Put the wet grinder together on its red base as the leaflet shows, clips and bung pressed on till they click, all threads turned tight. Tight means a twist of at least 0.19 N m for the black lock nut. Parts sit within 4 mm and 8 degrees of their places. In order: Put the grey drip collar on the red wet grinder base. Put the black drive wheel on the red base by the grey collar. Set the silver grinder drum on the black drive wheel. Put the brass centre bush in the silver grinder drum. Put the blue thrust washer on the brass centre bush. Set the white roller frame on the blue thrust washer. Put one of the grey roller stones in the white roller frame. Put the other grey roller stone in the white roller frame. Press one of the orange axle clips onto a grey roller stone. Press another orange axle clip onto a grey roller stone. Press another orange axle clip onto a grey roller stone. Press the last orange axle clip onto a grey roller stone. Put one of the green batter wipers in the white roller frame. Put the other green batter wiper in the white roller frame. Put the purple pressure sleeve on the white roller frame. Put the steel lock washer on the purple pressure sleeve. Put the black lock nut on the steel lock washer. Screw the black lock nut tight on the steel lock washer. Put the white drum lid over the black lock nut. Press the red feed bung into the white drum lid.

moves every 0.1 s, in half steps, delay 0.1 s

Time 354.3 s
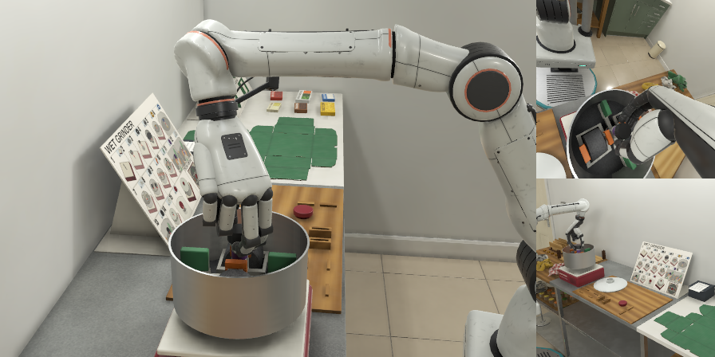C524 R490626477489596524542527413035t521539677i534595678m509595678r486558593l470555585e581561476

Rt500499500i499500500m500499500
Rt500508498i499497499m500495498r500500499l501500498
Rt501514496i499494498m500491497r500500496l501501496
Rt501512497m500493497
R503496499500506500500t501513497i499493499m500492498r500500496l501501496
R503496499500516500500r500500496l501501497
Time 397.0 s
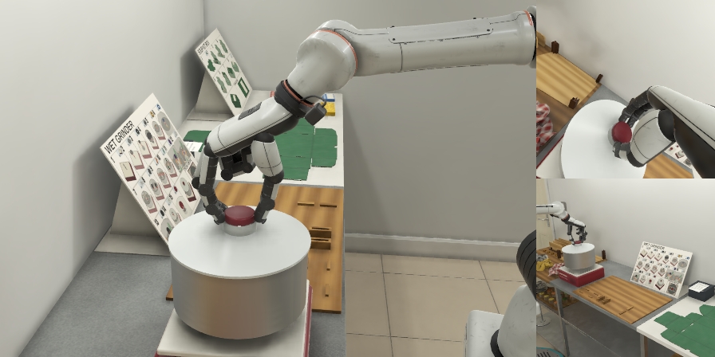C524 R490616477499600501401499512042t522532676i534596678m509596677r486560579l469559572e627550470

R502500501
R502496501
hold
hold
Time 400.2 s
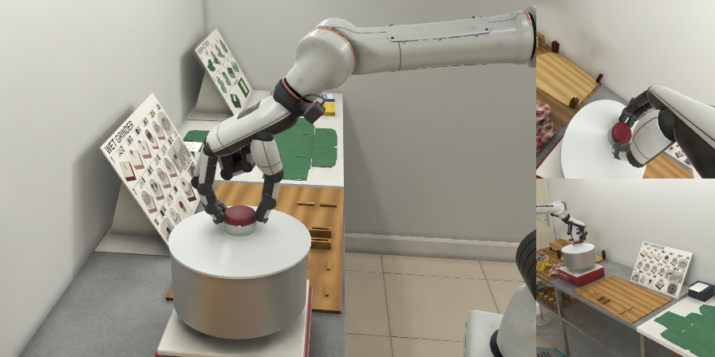C524 R490616477500600501401499512048t521529677i534599679m509599678r486560579l469559572e627550470

Rt500494500i500509500m500507500r500500504l501497503
Rt500496500i500508500r500498505l500498504
Rt500499500r500498510l501498508
Ri500500499r500498507l501500505
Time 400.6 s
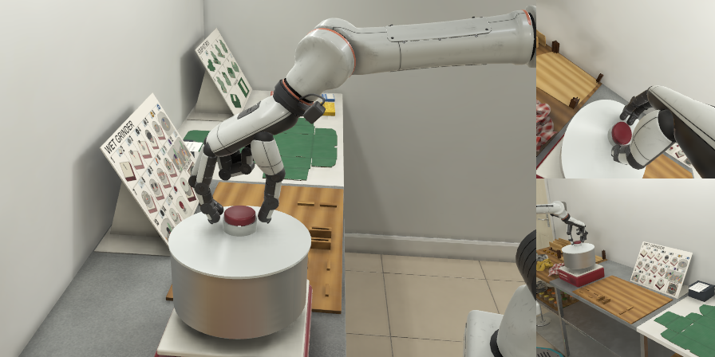C524 R490616477500600501401500512060t521525677i534607679m509606678r486558586l469557577e627550470

Rr500500505l501500503
Rt500501500r500500503l500500502
Rr500500503l500500502
Rl500500502
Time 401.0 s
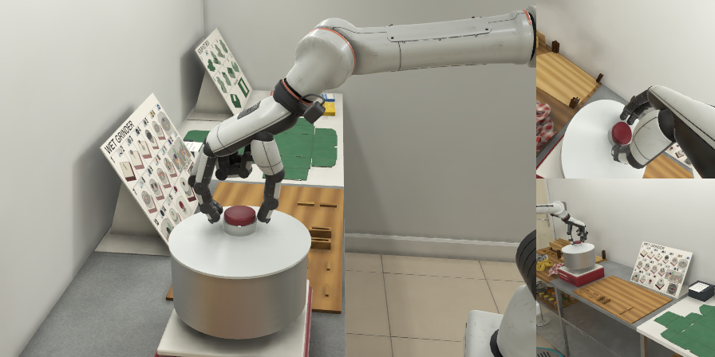C524 R490616477500600501401500512058t521527677i534606678m509606678r486558592l469557582e627550470

Rr500499502l501500502
R501490503t500495500i500506500m500506500
R501474503t500489500i500511500m500511500l501499501
R506450501t500485500i500515500m500515500l500499501
R512426499
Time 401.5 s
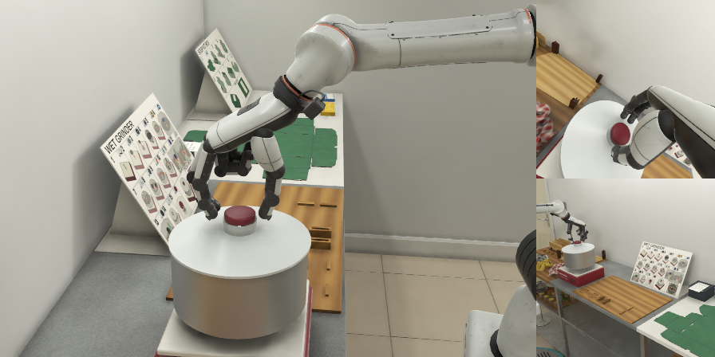C524 R490612477500600501401500512074t521519677i534614678m509614678r486557594l470556584e627550470

R525414498
R541418497
R544434496
R535456496
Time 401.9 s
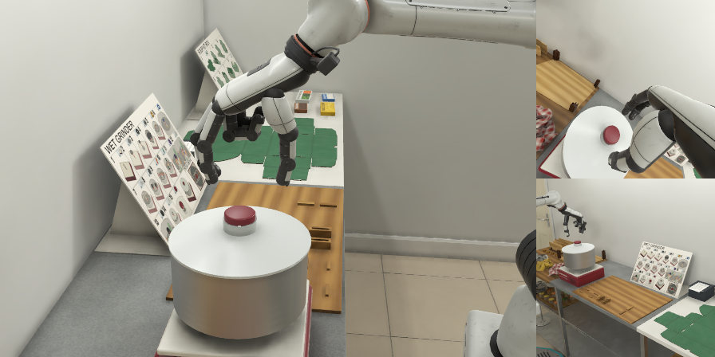C524 R496595477499600501401499512090t521511677i534622678m509622678r486557594l469556584e633550470

R522478499
R509492500
hold
hold
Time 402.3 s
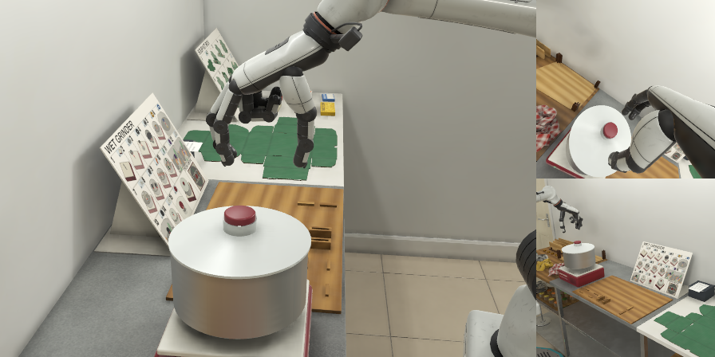C524 R500590476499600501401499512090t521511677i534622678m509622678r486557594l469556584e634550470

hold
hold
hold
hold
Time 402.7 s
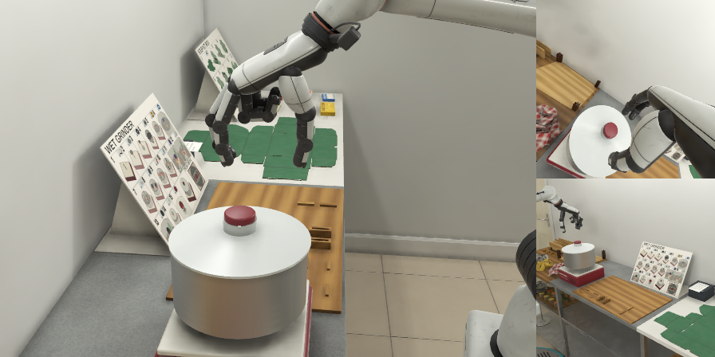C524 R500591476500600501401500512090t521511677i534622678m509622678r486557594l469556584e634550470

hold
hold
hold
hold
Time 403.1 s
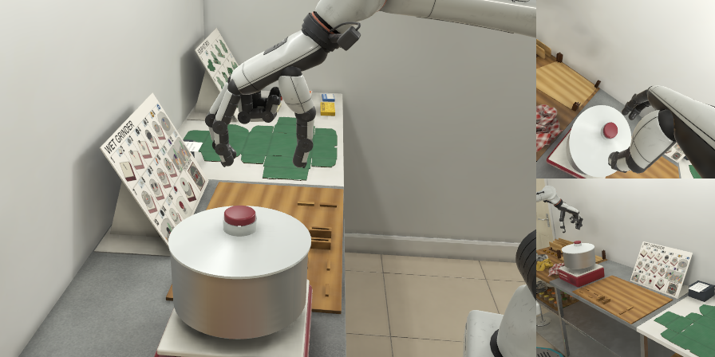C524 R500591476500600501401500512090t521511677i534622678m509622678r486557594l469556584e634550470

hold
hold
hold
hold
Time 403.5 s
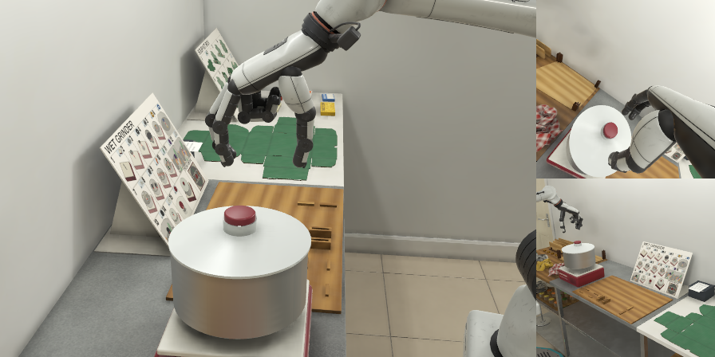C524 R500591476500600501401500512090t521511677i534622678m509622678r486557594l469556584e634550470

done
